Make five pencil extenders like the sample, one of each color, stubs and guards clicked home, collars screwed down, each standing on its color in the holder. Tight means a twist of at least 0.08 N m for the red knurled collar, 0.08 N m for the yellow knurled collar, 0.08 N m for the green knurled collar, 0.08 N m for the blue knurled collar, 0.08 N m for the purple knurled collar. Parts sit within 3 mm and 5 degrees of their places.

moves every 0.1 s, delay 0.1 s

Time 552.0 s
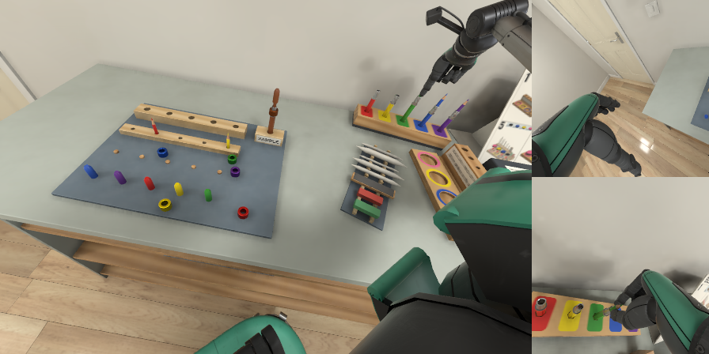C549 R622558397499600507563496578004t515533625i516559627m507544563r490542557l478542552e609530291 L384481273500600500575500434096t515512623i521394624m504394625r487393622l472396602e391494201 E468539

R464469489500496500500t500495499i499510499r500498506l500499504
R452479484499495500500t500499499i500502499m500500503r500499504
R447487482499495500500t500501500i500495500m500500502l501499503
R446491482499495500500m500500502r500500502
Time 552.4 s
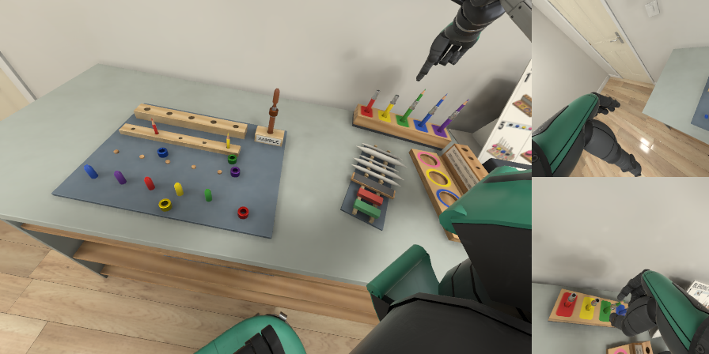C549 R604548391499600506558495581012t515529624i515567626m507543569r490540562l478540556e610529289 L384481273500600500575500434096t515512623i521394624m504394625r487393622l472396602e391494201 E468539

R445494482499495501500r500500502l501499503
R444496482499495501500i500499500m500500502r500500502
R443497482498495501500m499500502r500500502
R443498481498494501500r500500502
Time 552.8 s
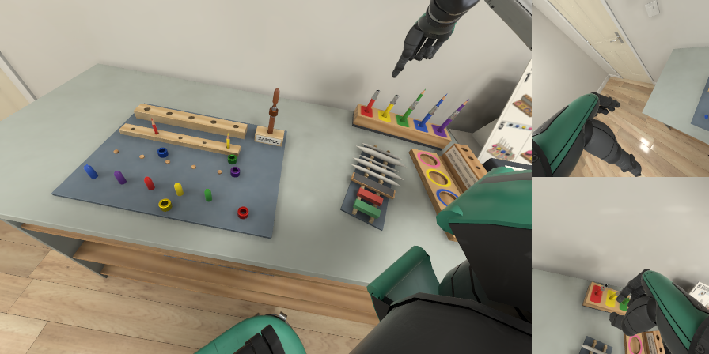C549 R581546384498600506552496585010t515529624i515565625m507542572r490540565l479539559e610529290 L384481273500600500575500434096t515512623i521394624m504394625r487393622l472396602e391494201 E468539

R444499481499494500500m500501502
R444501482499495500500
R444502482499495501500
R444503482499494501500
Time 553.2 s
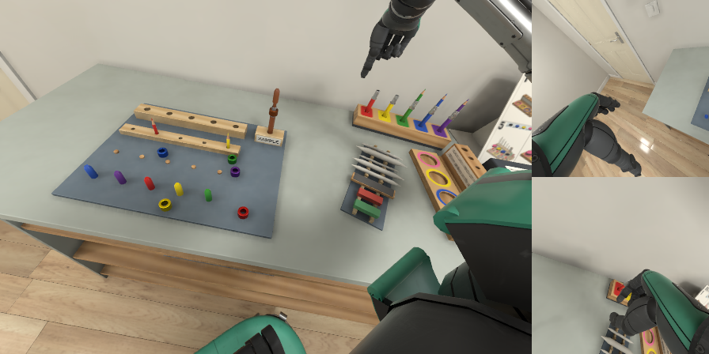C549 R557546376498600505545497589010t515529624i515565625m507543574r490540566l479539559e606530296 L384481273500600500575500434096t515512623i521394624m504394625r487393622l472396602e391494201 E468539

R444503482499494500500
R444504482499495500500e478501525
R445507481499495500500e475499524
R445507482499495501500e474500523
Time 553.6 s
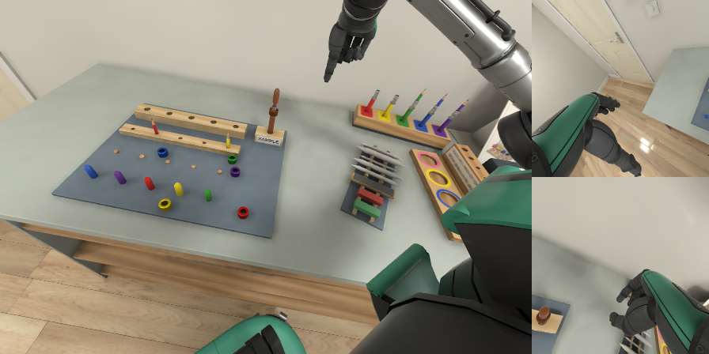C549 R534548368498600504538497592011t515529624i515564625m507543574r490540566l479539559e597531306 L384481273500600500575500434096t515512623i521394624m504394625r487393622l472396602e391494201 E468539

R446510482499494501500
R446512482499494500500
R447516482499495500500
R447518483499495500500
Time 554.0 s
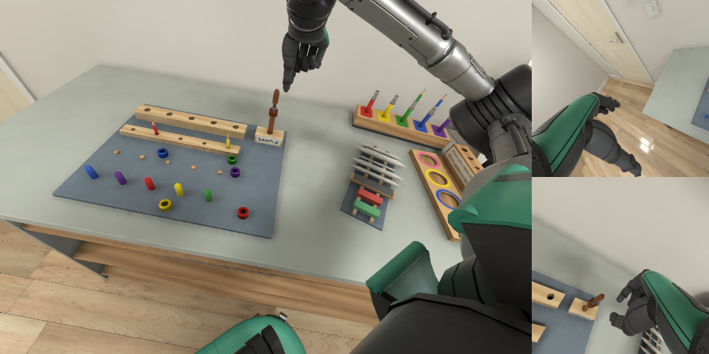C549 R511553361497600502531499595011t515529624i515564625m507543574r490540566l479539559e583533316 L384481273500600500575500434096t515512623i521394624m504394625r487393622l472396602e391494201 E468539

R449522483499495500500e466506517
R452527484499495501500
R458534486500494501500
R466540488500494500500
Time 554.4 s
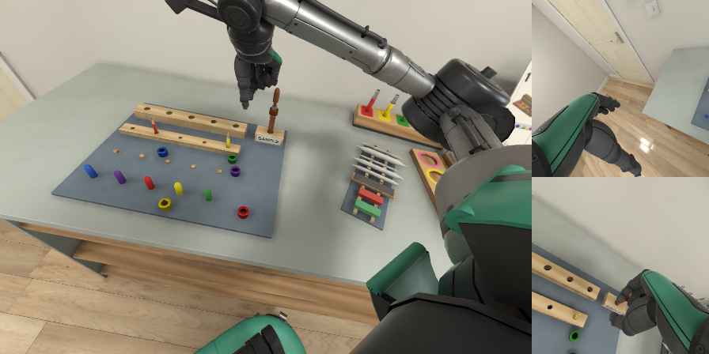C549 R491564354497600501523500597010t515529624i515564625m507543574r490540566l479539559e570536322 L384480273500600500575500434096t515512623i521394624m504394625r487393622l472396602e391493201 E468539

R479538492500495500500
R490530496499495501500
R497517498
hold
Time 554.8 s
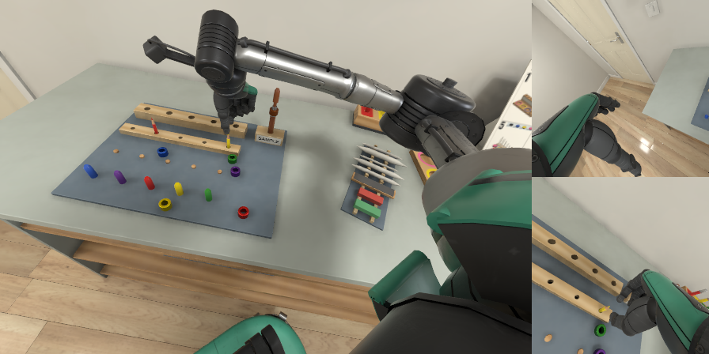C549 R484577352497600500517501599010t515529624i515564625m507543574r490540566l479539559e567542322 L384480273500600500575500434096t515512623i521394624m504394625r487393622l472396602e391493201 E468539

R500500500
hold
R500501501
R500509503
R499517505
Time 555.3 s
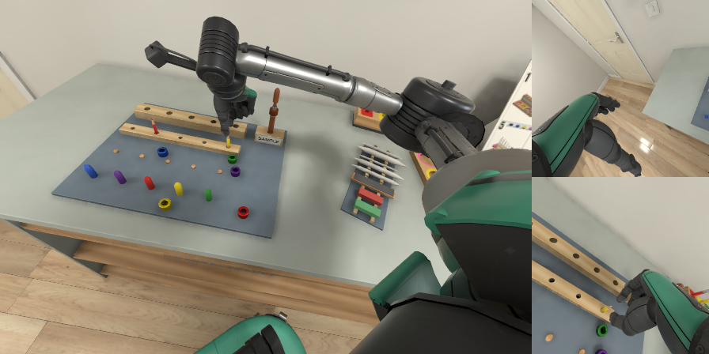C549 R484579352497600500517501599010t515529624i515564625m507543574r490540566l479539559e567542322 L384480273500600500575500434096t515512623i521394624m504394625r487393622l472396602e391493201 E468539

R499521504500500501500e502504499
R499521502
R500516500
R500510500
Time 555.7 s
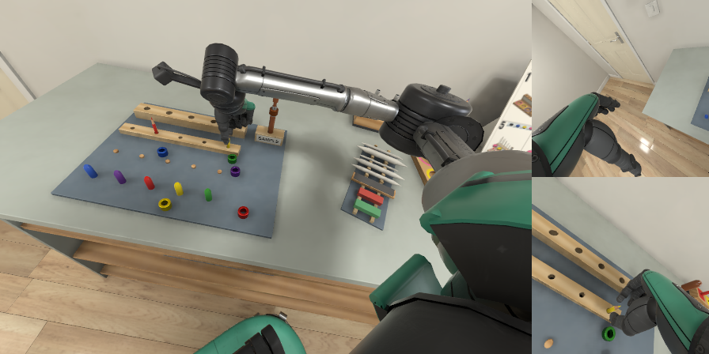C549 R484587353496600500517501599010t515529624i515564625m507543574r490540566l479539559e567544322 L384480273500600500575499434096t515512623i521394624m504394625r487393622l472396602e391493201 E468539

R500504500
hold
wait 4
R501500499
hold
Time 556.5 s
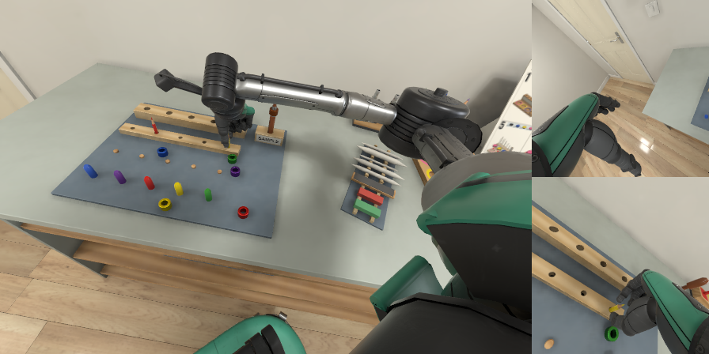C549 R484588354496600500517501599010t515529624i515564625m507543574r490540566l479539559e568545322 L384480273500600500575500434096t515512623i521394624m504394625r487393622l472396602e391493201 E468539

hold
hold
Rt500504500i501495500
hold
R501499500t500504500i501495500
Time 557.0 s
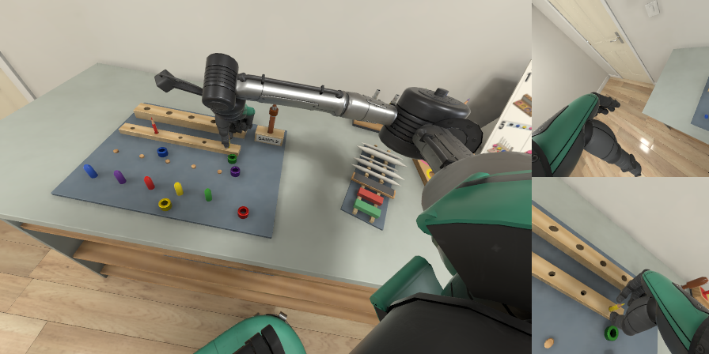C549 R484588353496600500517501599006t515531624i516561626m507543574r490540566l479539559e568545321 L384480273500600500575500434096t515512623i521394624m504394625r487393622l472396602e391493201 E468539

Rt499504500i500495500
Ri500495500
Rt500504500i500495500
Rt500504500i501494500
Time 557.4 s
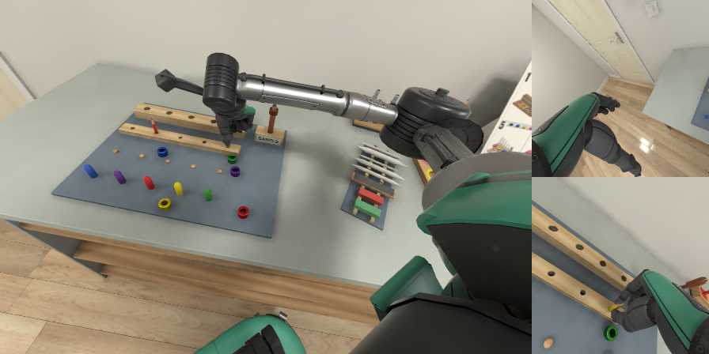C549 R484588353496600500517501599000t515535624i516556626m507543574r490540566l479539559e568545321 L384480273500600500575500434096t515512623i521394624m504394625r487393622l472396602e391493201 E468539

Rt500502500i500496500
Rt501503499i501495498r500500499
Rt501506498i501493497m500500497r500500497l500500497
Rl501500497
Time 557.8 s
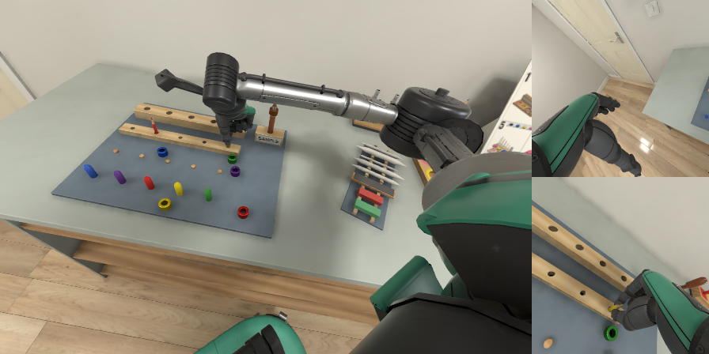C549 R484588353496600500517501599000t515535624i516554626m507543573r490540565l479539559e568545321 L384480273500600500575500434096t515512623i521394624m504394625r487393622l472396602e391493201 E468539

Rt501509498i502492498m500500497r500500497
R500500499i501492498m500500497r500500497l501501498
Rm500500497l500500498
Ri501491497m500500497r500500497l500500498
